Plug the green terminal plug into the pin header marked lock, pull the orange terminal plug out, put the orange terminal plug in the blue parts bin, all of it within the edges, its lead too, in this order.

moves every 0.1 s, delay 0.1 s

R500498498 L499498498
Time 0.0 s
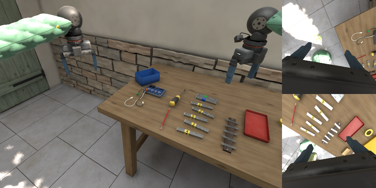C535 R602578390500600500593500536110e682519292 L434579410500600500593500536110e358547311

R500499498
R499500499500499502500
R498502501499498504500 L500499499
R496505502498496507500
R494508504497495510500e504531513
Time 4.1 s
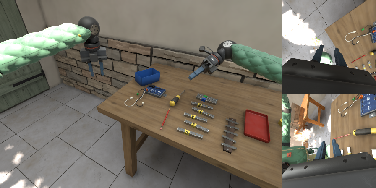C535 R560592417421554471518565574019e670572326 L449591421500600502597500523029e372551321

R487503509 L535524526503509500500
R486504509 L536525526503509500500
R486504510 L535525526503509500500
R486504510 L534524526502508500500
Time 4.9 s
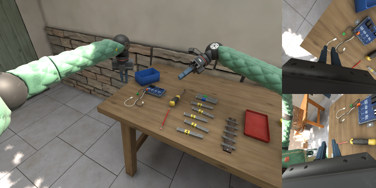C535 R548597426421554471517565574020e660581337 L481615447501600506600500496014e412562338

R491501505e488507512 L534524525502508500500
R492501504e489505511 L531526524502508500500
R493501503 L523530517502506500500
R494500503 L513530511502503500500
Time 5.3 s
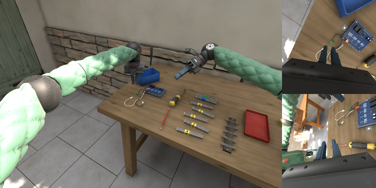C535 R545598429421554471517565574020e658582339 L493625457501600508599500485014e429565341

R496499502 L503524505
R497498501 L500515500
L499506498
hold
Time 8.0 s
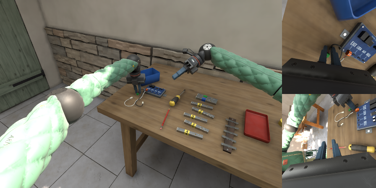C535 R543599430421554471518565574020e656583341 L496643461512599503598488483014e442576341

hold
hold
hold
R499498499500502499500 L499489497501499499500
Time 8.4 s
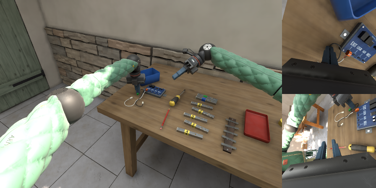C535 R543599430421554471518565574020e656583341 L496643461512599503598488483001e442576341

R498497500500503498500 L500480497502499499500
R498497500499504498500 L502471496505496497500
R497497501498505498500 L506466494507493495500
R496498501498506498500 L507463492509490492500
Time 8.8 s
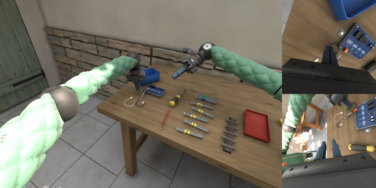C535 R542599431421556474523566572020e656582340 L497635460515599508598486487001e430572340

R494499500498506498500 L511465489511489491500
R493502499499505498500 L514471484512488491500
R491503499499503498500 L518476480512488491500e471510493
R490505498 L519481477512488490500e474513493
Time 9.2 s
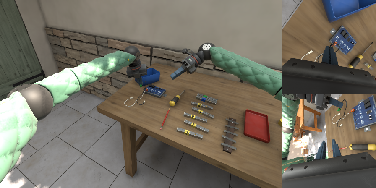C535 R541599431421557478529566569020e657582340 L501624456522594524597478498001e416571338

R489506497 L519485476512488490500
R489506496 L520485475512488490500
R490505496 L520485475511488490500
R490504496 L520485475512488490500
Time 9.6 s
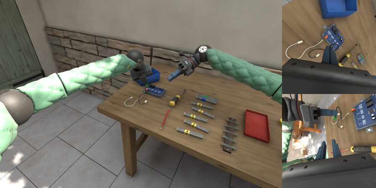C535 R536602430421558479531567568020e656583341 L510617447528585545593464510001e403573334

R491504497 L520485475512488491500
R493503497 L518486476511488491500
R494502498 L516487478510489492500
R496501498 L512490483508492494500
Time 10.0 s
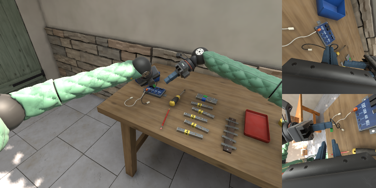C535 R533605430421558479531567568020e655585342 L518611438528572564585450519001e397577332

R497500498 L509492487506494496500
L504495493
hold
R499498499
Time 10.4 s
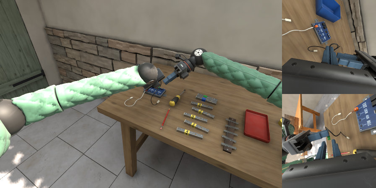C535 R532606429421558479531567568020e654585342 L522608433526564572579443522001e397580331

hold
hold
hold
hold
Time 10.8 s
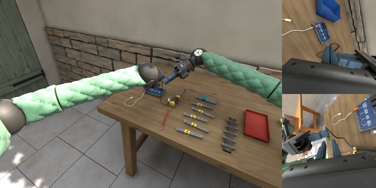C535 R532606429421558479531567568020e654585343 L522608433526564572579443522001e397580331

hold
R500499498 L499497498
R501499498
L499497498
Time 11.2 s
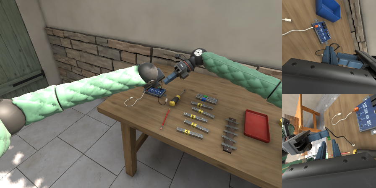C535 R532606429421558479531567568020e654585342 L522608432526564572580443522001e397580331

hold
R499498499
hold
hold
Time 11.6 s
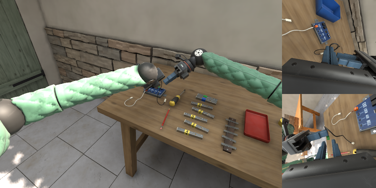C535 R532606429421558479531567568020e654585342 L522608432526564572580443522001e397580331

hold
hold
hold
hold
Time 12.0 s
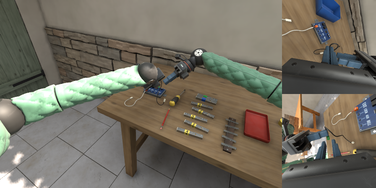C535 R532606429421558479531567568020e654585342 L522608432526564572580443522001e397580331

R493502497499501500500
R487506495498502500500
R485507495498502500500
R487506496e492505507
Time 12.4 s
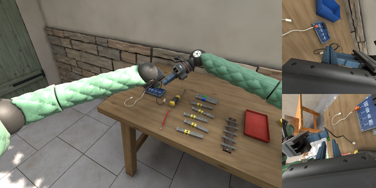C535 R529607429421558479532568567020e653586343 L522608432526564572580443522001e397580331

R489506496
R491504497
R494502498
hold
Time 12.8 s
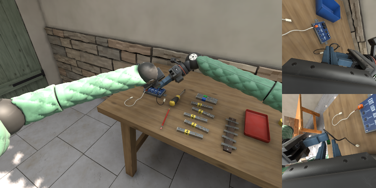C535 R525610427421557479532568566020e652587344 L522608432526564572580443522001e397580331

hold
R500498498500500500480
hold
hold
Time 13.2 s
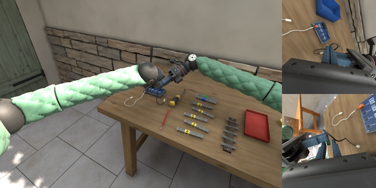C535 R524611427421557479532568566017e652587344 L522608432526564572580443522001e397580331

hold
hold
hold
L500498498500500500512
hold
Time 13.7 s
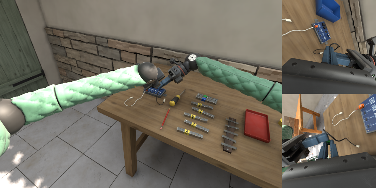C535 R524611427421557479532568566010e652587344 L522608432526564572580443522001e397580331

hold
hold
R500500502501499499500 L498495495
R501505506502498499500 L495488488
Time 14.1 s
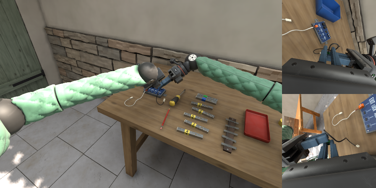C535 R524611427421557479532568566010e652587344 L522608432526564572580443522013e397580331

R501508508504494498500 L489481480
R500508506507489497500 L482475471
R498505503509485496500 L471477468
R497504500509484495500 L459484471e463502482
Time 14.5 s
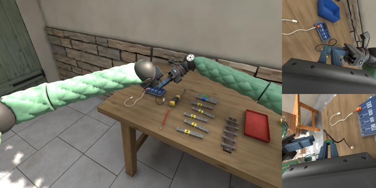C535 R525614430425561474526562574010e646590348 L517600423526564572580443521013e387576327

R497504500510484495500 L451492475e458506477
R497504501510485495500 L449496477e456503474
R498504502510484495500 L450496479
R498504501510484495500 L455497481500500500500
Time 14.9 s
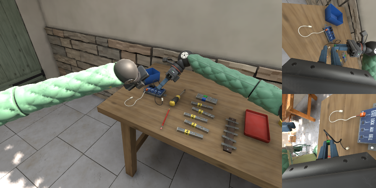C535 R524617431435569468513551585010e642590352 L500597413526564572579443522013e372576319

R498504501510485495500 L464498484
R498505502510484495500 L474497488
R499504503509484495500 L486498493
R499504503510484495500 L493499497
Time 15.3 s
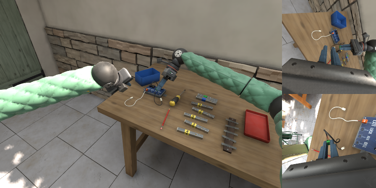C535 R524619432448578465495538592010e637590357 L485596407526564572579443521013e359576309

R498505503510485495500e483497513 L498499499
R497504504510484495500 L500498499
R497503505510484495500
R496504507510484495500
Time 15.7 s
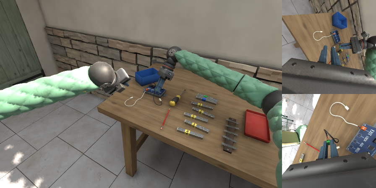C535 R523622434461586466475526593010e631588361 L483596406526564572579443522013e358576308

R497505509510485495500
R497505510510485496500
R496504512510484496500 L499498499
R496505514510484495500
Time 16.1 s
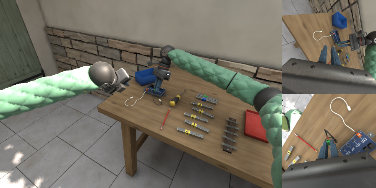C535 R522625438474592471455515588010e626588365 L483596406526564572579443522013e358576308

R495506515510485495500
R495506517510484495500
R495505518510484495500 L500499498
R495506519510484495500
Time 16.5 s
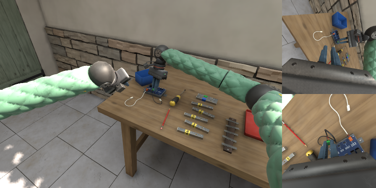C535 R520628445486597480436507577010e619586369 L483596406526564572579443522013e358576308

R495505520511485496500e482495510
R494505519511484496500e483495509
R495504518510486496500
R496503514508489496500
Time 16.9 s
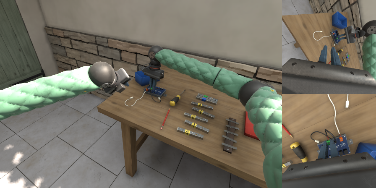C535 R518631454495600492420501560010e614584372 L483597406526564572579443522013e358576308

R497502510506492497500
L500498499
hold
hold
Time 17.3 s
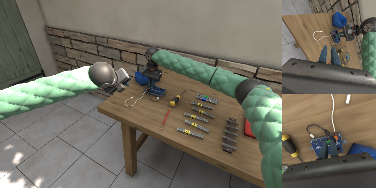C535 R517633458500600500414500550010e611584373 L483597406526564572579443522013e359576308

hold
hold
R499500499
R500501500
R501503500
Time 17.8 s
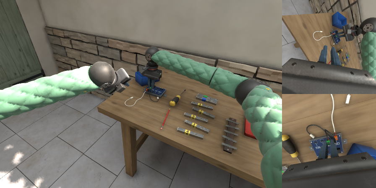C535 R517633458500600500414500551010e611584373 L483596406526564572579443522013e358576308

R501503499
R500504499
R499503498
R498502497
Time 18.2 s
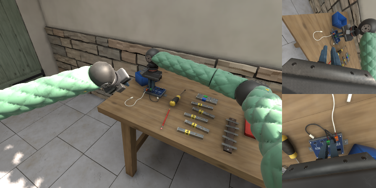C535 R517636458500600500414500551010e611585373 L483596406526564572579443522013e358576308

R498502497
R498502498
R499504498
R499505499
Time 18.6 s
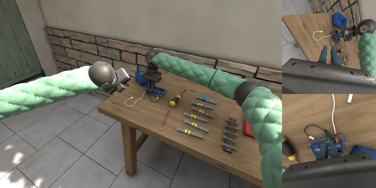C535 R517637458500600500414500551010e611585373 L483596406526564572579443522013e358576308

R500507499
R500508499
R500508499
hold
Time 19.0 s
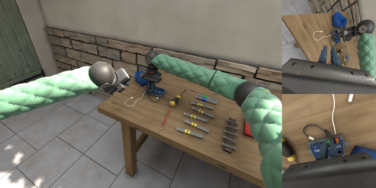C535 R517638459499600500414499551010e611586373 L483597407526564572579443522013e358576309

hold
hold
R500502499
R500499499
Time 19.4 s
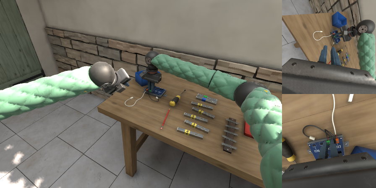C535 R517638459499600500414499551010e611586373 L483597407526564572579443522013e359576309

R500498499
R500497499
hold
hold
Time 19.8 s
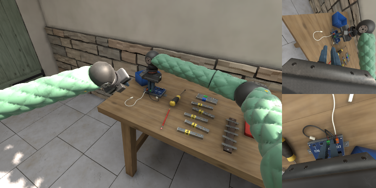C535 R517638458499600500414500551010e611586373 L483597406526564572579443522013e359576308

R500497499500500500510
R500497499500500500506
hold
hold
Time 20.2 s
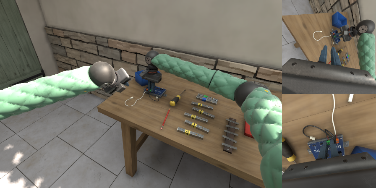C535 R517638458499600500414500551015e611586373 L483596406526564572579443522013e358576308

R498494499
R498488499
R497484500
R494484502
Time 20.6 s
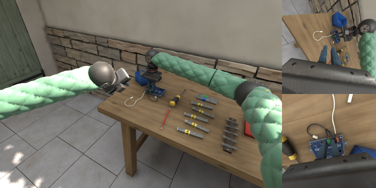C535 R517635458500600500414500551015e611585373 L483597406526564572579443522013e358576308

R490490504
R487497505
R487502505
R491504503
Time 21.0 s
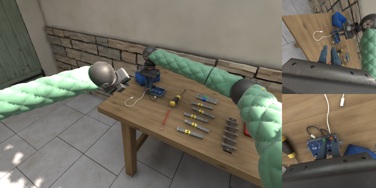C535 R512633460499600500414500551015e607584375 L483596406526564572579443522013e358576308

R496506501
R499507499
R499508498
R499509499
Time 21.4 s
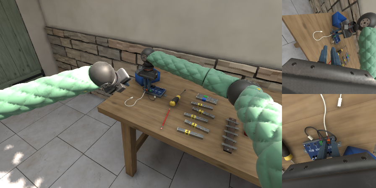C535 R511635461499600500414500551015e605585375 L484596406526564572579443522013e359576308

R500510499500500500493
R500509500500500500492
R500506500500500500492
R500505500500500499489
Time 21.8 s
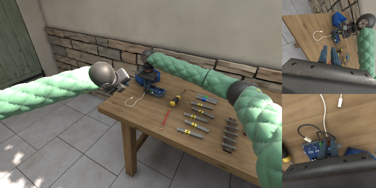C535 R511637461499600499414499550011e604587376 L484597407526564572579443522013e359576309

hold
hold
hold
hold
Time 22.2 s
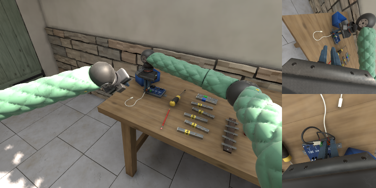C535 R510637461499600499413500550011e604587376 L484597407526564572579443522013e359576309

hold
hold
hold
hold
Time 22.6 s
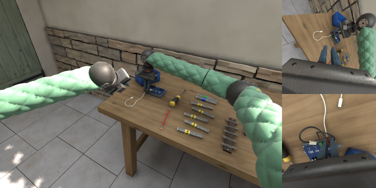C535 R510637461499600499413500550011e604586376 L484597407526564572579443522013e359576309

hold
hold
hold
hold
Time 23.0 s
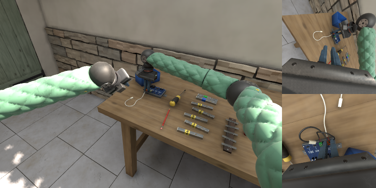C535 R510637461499600499414500550011e604586376 L484597407526564572579443522013e359576309

hold
hold
hold
hold
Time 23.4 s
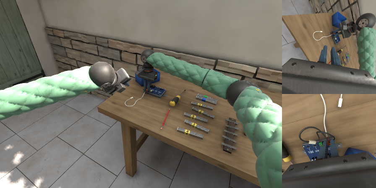C535 R510637461499600499414500550011e604587376 L484597407526564572579443522013e359576309

hold
hold
R500505500501500500500
hold
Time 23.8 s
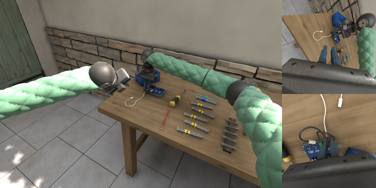C535 R510637461499600499414500550011e604586376 L484597407526564572579443522013e359576309

hold
hold
hold
hold
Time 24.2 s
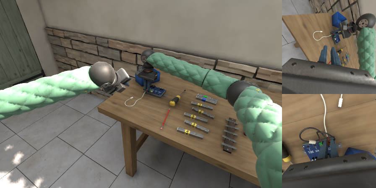C535 R511637461499600499413500550010e604587376 L483596407526564572579443522013e359576309

hold
hold
hold
hold
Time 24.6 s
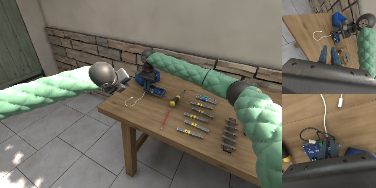C535 R511637461499600499413500550010e604587376 L483596407526564572579443522013e359576309

hold
R500502500
R500499500501500500510
R500498500501500499505
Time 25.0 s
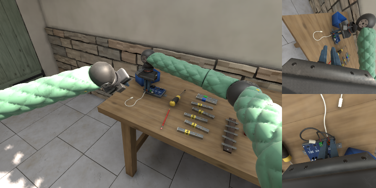C535 R511637461499600499413500550010e604586376 L483597407526564572579443522013e359576309

hold
hold
hold
hold
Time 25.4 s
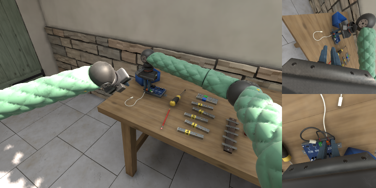C535 R511637461500600500413500550015e604586375 L484596406526564572579443522013e359576308

R500497499
R500494501
R501490502
R501489501
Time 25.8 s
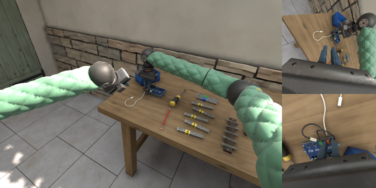C535 R511635461500600500413500550015e604586375 L484596406526564572579443522013e359576308

R501491501
R501494500
Re493499503
hold
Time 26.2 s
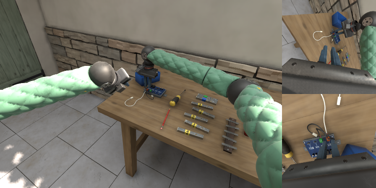C535 R511633462500600500413500550015e604585376 L484596406526564572579443522013e359576308

hold
hold
hold
R502501502
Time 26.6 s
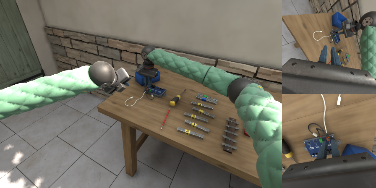C535 R511633462500600500413500550015e605583376 L484596406526564572579443522013e359576308

R504504505
R503508504
R500509501
R498508497
